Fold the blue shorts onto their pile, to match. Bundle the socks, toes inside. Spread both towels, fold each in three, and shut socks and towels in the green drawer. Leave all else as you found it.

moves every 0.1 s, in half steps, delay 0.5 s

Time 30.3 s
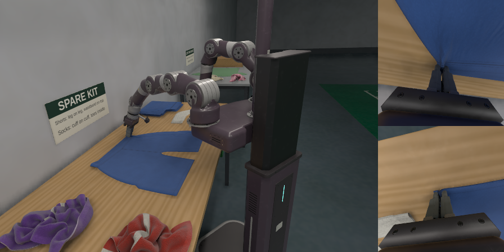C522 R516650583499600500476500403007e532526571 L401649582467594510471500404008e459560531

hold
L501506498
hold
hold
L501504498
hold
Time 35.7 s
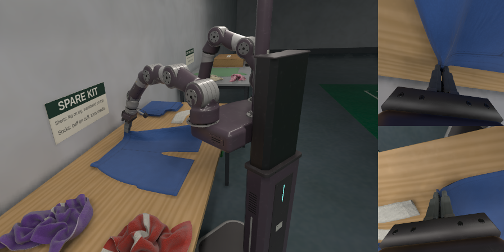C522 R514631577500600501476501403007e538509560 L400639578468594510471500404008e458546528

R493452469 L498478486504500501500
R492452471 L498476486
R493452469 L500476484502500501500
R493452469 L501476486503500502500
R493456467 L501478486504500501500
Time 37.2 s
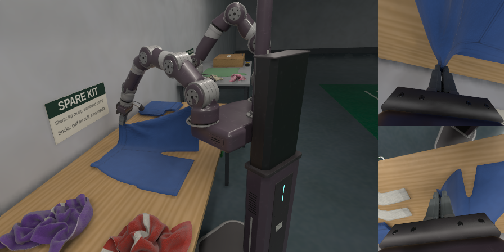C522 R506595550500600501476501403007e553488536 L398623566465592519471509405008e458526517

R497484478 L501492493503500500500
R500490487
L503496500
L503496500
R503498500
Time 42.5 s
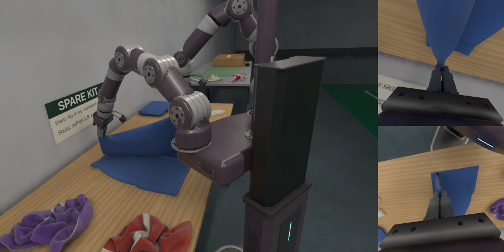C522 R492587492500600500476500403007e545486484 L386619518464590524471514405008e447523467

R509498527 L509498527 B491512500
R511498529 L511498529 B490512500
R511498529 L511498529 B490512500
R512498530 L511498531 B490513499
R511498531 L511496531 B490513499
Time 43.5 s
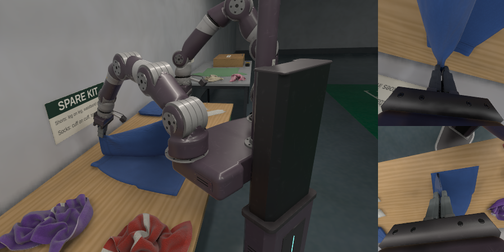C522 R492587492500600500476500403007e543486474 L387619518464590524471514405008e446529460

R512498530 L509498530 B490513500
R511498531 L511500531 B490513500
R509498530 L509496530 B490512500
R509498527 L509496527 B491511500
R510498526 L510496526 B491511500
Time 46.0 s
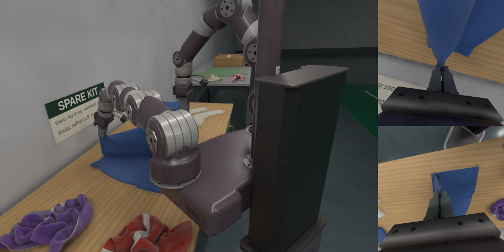C522 R493587492500600500476500403007e536488458 L387619518464590524471514405008e444553447

R500504490 L502500494503500500500
R496512482503500500500 L502504491
R494520472 L499506489504500498500
R492526465506500499500 L497510488507500498500
R491530460506500499500 L495512486510498497500
R490532457506500499500 L495512486510498497500
R490532457506500499500 L497512485508500496500
R490534457506500499500 L497514485508500496500
R490534457504500501500 L497514485508498496500
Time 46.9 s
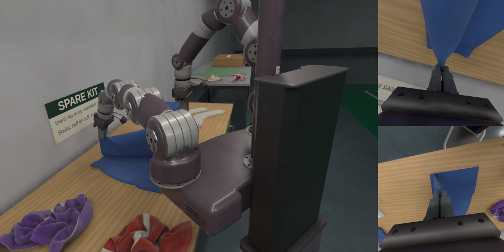C522 R492590487501600502476502403007e534489456 L387621517465590527471517406008e444549445

R490534457504500501500 L497514485508498496500
R492536458506500499500 L497514488507500498500
R494538459504500498500 L499514489507500498500
R494540462504500498500 L497514490508500496500
R494542465506500499500 L497516490508500496500
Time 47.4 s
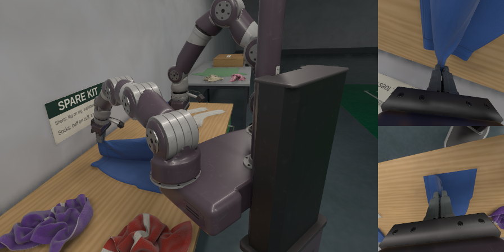C522 R489600477502600508476508403007e529491452 L386625513468589533473525407008e441545442

R494542465506500499500 L497516490507500498500
R494542465506500499500 L499514489507500498500
R496542466506500499500 L500514490507498495500
R496542466504500501500 L499516492507498495500
R496542466506500499500 L499516492505500497500
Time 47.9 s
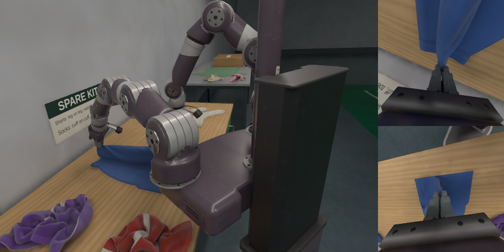C522 R486611466504599513476513404007e520497448 L384630510471587539474532409008e439546440

R495544468506500499500 L497516490507500498500
R497546472506498499500 L497516490507500498500
R498548476507498498500 L499518492505500497500
R497548478507500498500 L499518494504498498500
R497548478506500499500 L501520493504498498500
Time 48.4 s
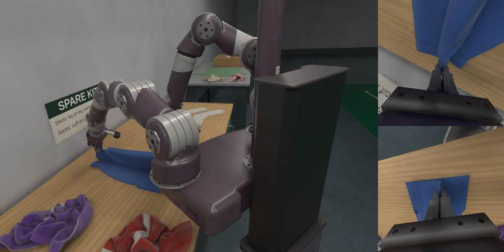C522 R484622457505598519476519405007e511505442 L384635508474586544476539411008e437548438

R499546479506500499500 L499516494504500498500
R499542482506500499500 L499514494504500498500
R501532486506500499500 L499512494504498498500
R501522488 L501510496
R502512494503500500500 L503504500503500500500
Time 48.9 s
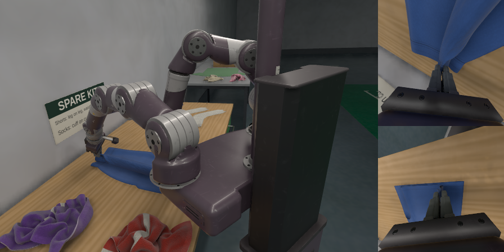C522 R482636451507597525477526406007e504517436 L383640506476584548478544413008e435552436

L503498500
hold
hold
hold
hold
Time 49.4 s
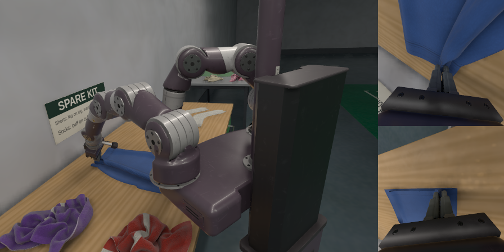C522 R481645447507595530477531408007e500525431 L382644505477583551479547414008e434555435

R505488507497500500500 L503494502499500502500
R506476512 L503490505
R508464519496500502500 L505484507498498503500
R509456525494500501500 L505480507498498503500
R509448527494500501500 L505476509498498503500
R509444530493500502500 L505476509498500503500
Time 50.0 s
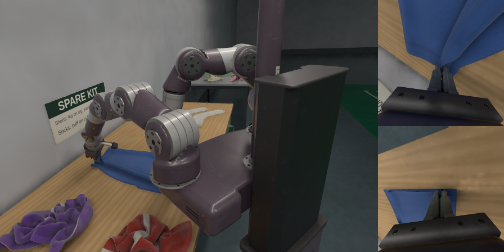C522 R481645447507595530477531408007e501524432 L382644505478583551479547414008e434555435

R509444530492500501500 L505476509498500503500
R508444532494500501500 L507476511498498503500
R510444533494500501500 L507476511496498505500
R510446536494500501500 L505476509
R510448539494502501500 L506476512498500503500
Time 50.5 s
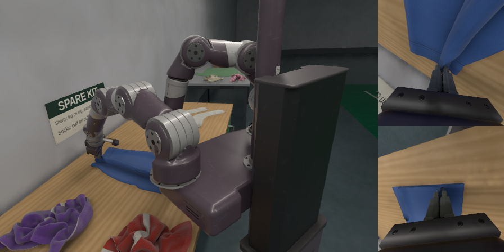C522 R483634453506597525477526406007e507513439 L383640507475584549479545413008e436551437

R511450541494502501500 L507476513499500504500
R511450541494500501500 L507478513
R511450541494500501500 L506478512498500503500
R511452541494500501500 L506476512498500503500
R510452543494500501500 L507476513499498504500
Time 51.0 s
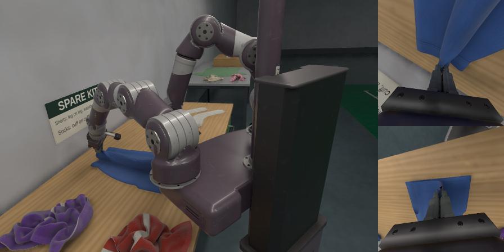C522 R485619462504598519477519405007e516501446 L384634510473584547478542412008e438547439

R511452544494500501500 L507476513
R512452543496500502500 L506476512499500504500
R511454544496500502500 L506476512
R513458548494500501500 L507478513500500503500
R515466552494500501500 L508480516500500503500
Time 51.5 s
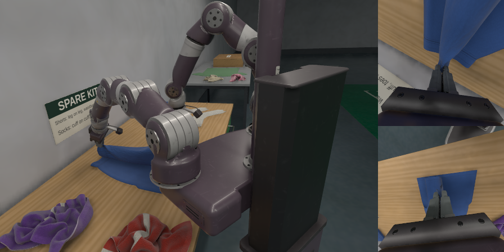C522 R487606473503599512476512404007e525493452 L385628514470584545477540411008e440544440

R515470555494500501500 L508482516499500504500
R515472555 L508484516
R515472555497500500500 L506484515500500503500
R515472552496500502500 L506484515500500503500
R513474545496500502500 L507484513
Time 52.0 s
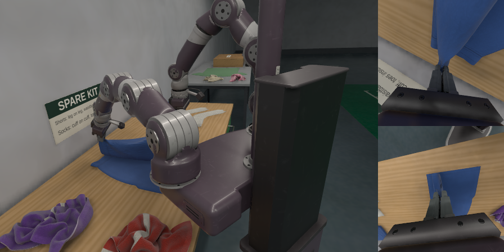C522 R490594486501600506476506403007e533490457 L386623518467583545476539411008e442543442

R513480535497500500500 L505486509500500503500
R507484526498500499500 L503490505
R505492514 L503494502
R503498502500500500500
R501498498
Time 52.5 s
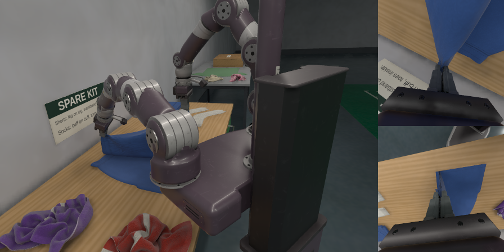C522 R493587501500600501476501403007e535490463 L388619522465582544475537411008e444543444

hold
hold
hold
R500498497 L500498497
hold
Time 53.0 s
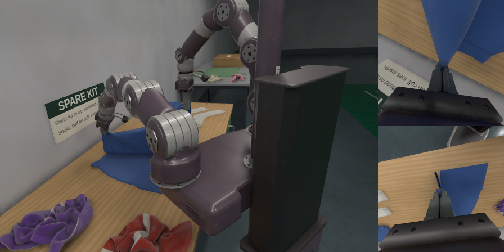C522 R494585506500600499476499403007e536490465 L388618524464582544475537411008e445543444

hold
hold
R500504490 L501502496
R501512483 L501506493
R498520476 L499512492
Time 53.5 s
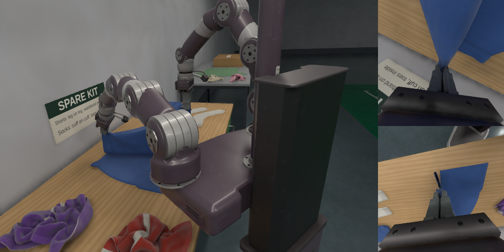C522 R494585505500600500476499403007e535490464 L388618524464582544475537411008e445544444

R497524472 L499514489
R496528466 L497516488
R494530462503500500500 L497516488500502500500
R492528461506500499500 L498514486500500497500
R494526459506500499500 L497510485502500497500
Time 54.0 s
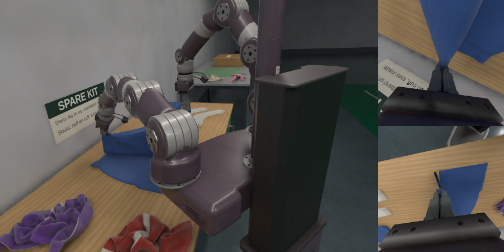C522 R494587503500600500476500403007e535490464 L388619523464582545474537411008e444544444

R494524459506500499500 L497508485502500497500
R494524459506500499500 L498510486501500496500
R494526459506500499500 L497508488501500496500
R491526460506500499500 L495508486502500497500
R492526458504500498500 L495508486502500497500
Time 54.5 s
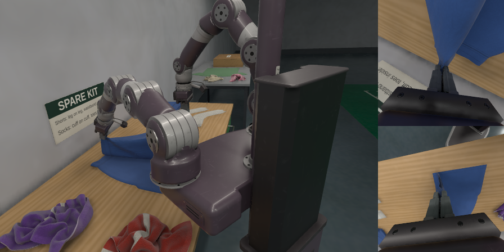C522 R492595494501600502476503403007e532491461 L387624521465582545475538411008e443545443

R494526459506500499500 L498510486501500496500
R494526459506500499500 L500510484501498496500
R494526459506500499500 L497510485
R494528462504500498500 L495508486502500497500
R494530462504500498500 L497510488
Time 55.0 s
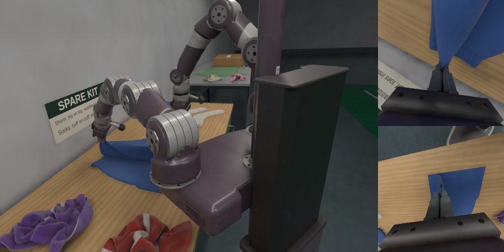C522 R490603484502600508476508403007e527493456 L386627517468583546476540412008e441545441

R494530465506500499500 L499510489501500498500
R494532465 L499510489501500498500
R496534466503500500500 L497510488502502497500
R496534466506500499500 L497510488
R494532465 L500512487501500498500
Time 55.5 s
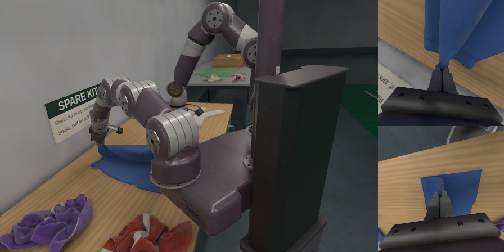C522 R488610474504599514476514404007e521497452 L385630514471583547478542412008e439546440

R494534465504500501500 L500510487503500500500
R496534466506500499500 L499510489504500498500
R496532466 L497510488
R496534466504498498500 L497512488502500497500
R496536469506498499500 L499512489
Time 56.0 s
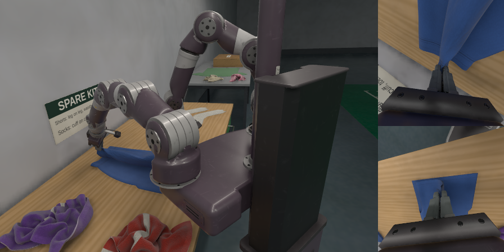C522 R486620465505598519476519405007e514503447 L384634511474583549478544413008e437548438

R495536471506500499500 L500514490504502498500
R497536472506500499500 L500512490506502499500
R497536472506500499500 L499514489504500498500
R497536472507500498500 L499514489504500498500
R497534475507500498500 L500514490504500498500
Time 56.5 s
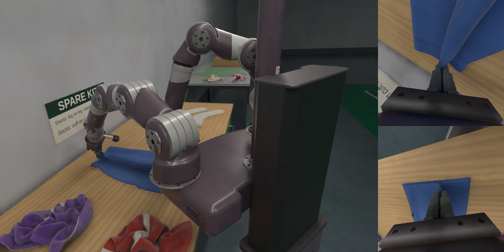C522 R484629456506597524477524406007e508511440 L383637508476583551479547414008e435550436

R498532476506500499500 L501510493506500499500
R499526482504500501500 L502510494504500498500
R500518487503500500500 L501506496
R503508492 L501502496
R502500497500500500500 L501498498
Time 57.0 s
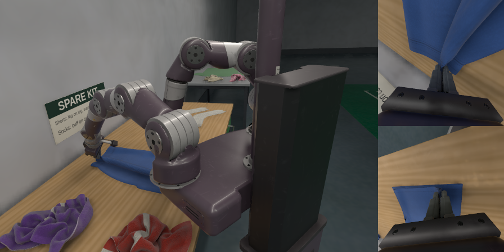C522 R482640449508595530477531408007e502522432 L382642505478581554479550416008e434555433

hold
hold
hold
R506496499500500500505 L503496500502500501510
R506496499500500500509 L503494500502500501509
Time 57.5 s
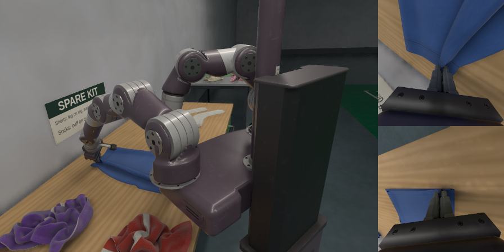C522 R481645445508594533477534409007e500526429 L382644504479580556479552417008e434557432

R506496499 L501494498
R503494500498500499508 L503496500500500500507
R503494500 L503496500
R503496500 L504496498
hold
hold
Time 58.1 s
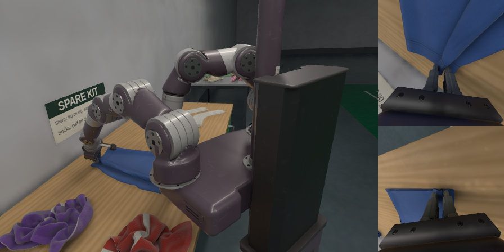C522 R481645445508594534477535409016e500526429 L382643504479580557479553418017e434556432

hold
R503498500
L503496500
hold
hold
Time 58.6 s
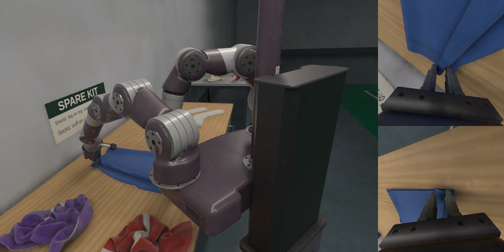C522 R481644445509594533477534409024e500525429 L382643504479580557479553418024e434556431

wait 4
R504498501
hold
hold
hold
R499498492496500502500 L500496490
R495498481492500504500 L497494478
R492496471486500505500 L494492465
R492494465482500506504e500494503 L492488458500500500504e492480478
R496488476483500505500 L496476459
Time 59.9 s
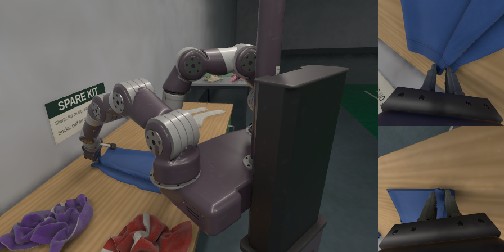C522 R482644445509594533477534409024e501525429 L382643504479580557479553418024e434556432

R500490490 L502468466
L503476480
R503498500
hold
hold
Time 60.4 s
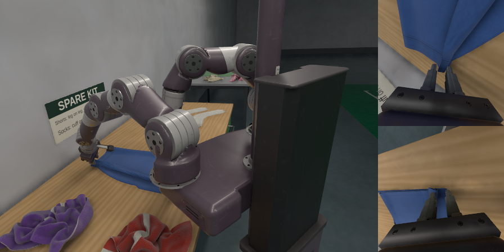C522 R479643439505597523476523406028e501522429 L380641496479579557479553418028e434551426

hold
hold
R501490506496500502522 L506486492496502502522
R497480513490500503500 L511472486491506505500
R494472523485500503500 L516458480488508509500
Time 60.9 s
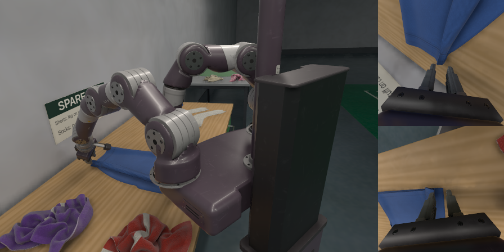C522 R479642438505598520476521405028e501522430 L380637493479580557479553418028e434548425

R495466532483500505500 L521450473484510510500
R498462544486500505500 L523452474485510509500
R504462556489500504500 L526458480488508506500
R508464562490500503500 L526462483489506504500
R509464563493500502500 L528462484490506503500
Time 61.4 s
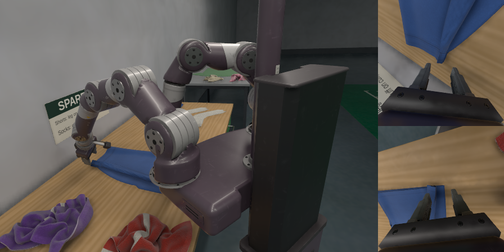C522 R478639441504599514476514404050e502518434 L382633490478582553475548416050e435541424

R511462564496500502500 L526462483490506503500
R512460563496500502500 L527464478489508504500
R515458562499504502500 L528464471488510503500
R517458559500506503500 L526464467486510502500
R519458560503506502500 L526464464485512503500
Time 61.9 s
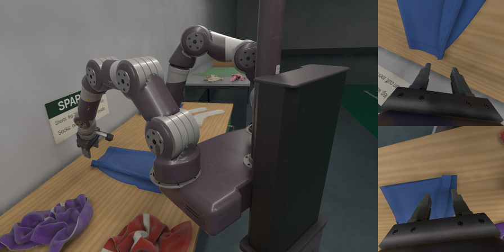C522 R479629455500600502475502403050e507509449 L388621485476586546466537414050e440526423

R519458560503506502500 L527464465483514502500
R519458560503506502500 L527464465483512502500
R516458561503508502500 L526464464484512500500
R516456561503508502500 L526464464486512502500
R517456559503506502500 L526464464485512503500
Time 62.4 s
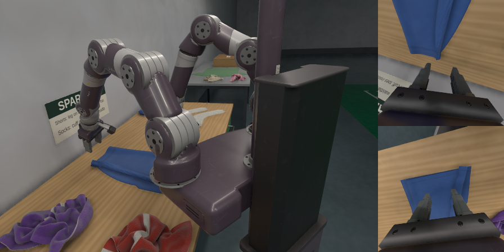C522 R482618472497600500472499404050e517502458 L394612477477590538457526413050e445514419

R519458560502506501500 L526464464483512502500
R518458562502506501500 L526464464483512502500
R517460556503506502500 L523464467486512502500
R515462550503506502500 L522468472486512502500
R512470540502506501500 L520474475489508501500
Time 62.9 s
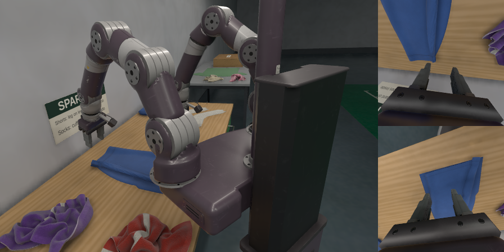C522 R486607488494600502465500406050e526496463 L401603468479594528447513416050e451504415

R509478530502504501500 L513482480492506501500
R506490515 L506490489
R502496504
L501498498
hold
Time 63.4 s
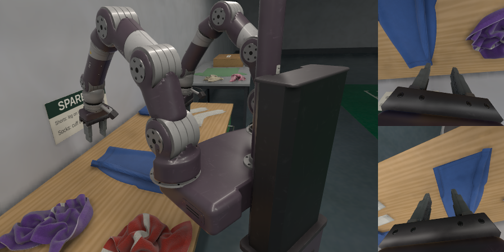C522 R490597503492600503460499408050e532493466 L406595460479596518439502421050e457497410

hold
hold
hold
hold
hold
B501498503
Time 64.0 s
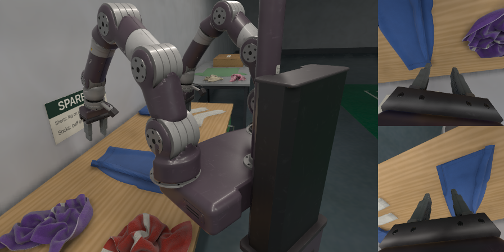C522 R491596505492600504460500409050e533493466 L407594459480596517437500422050e458496409

B504491511
B509481522
B514472534
R505502507 B519463545
B524456555
B527450562
B529446568
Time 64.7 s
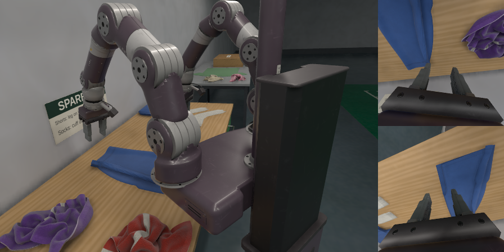C522 R488596506492600504463500407050e532493470 L406594457479596516440501420050e459496411

B531443572
B533441574
B533441573
B531444571
B529447566
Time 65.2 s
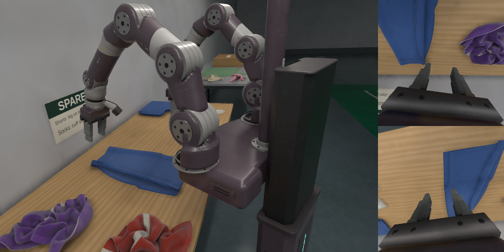C522 R477596520491600502483500401050e526493494 L407594456476596511458500409050e468496420

B526452560
B522458552
B518466542
B513475532
B508484520
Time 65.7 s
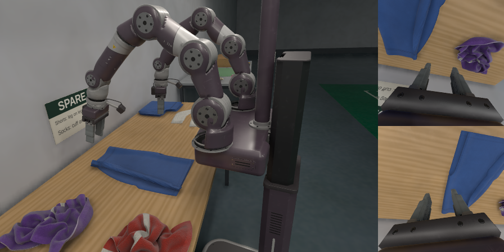C522 R457596535491600499510500400050e512493522 L407594454474596504484500401050e475496435

B503493508
hold
hold
R502498501500502500500 L506502502500506500500 B500500500
R501500506500504500500 L508508509498514499504
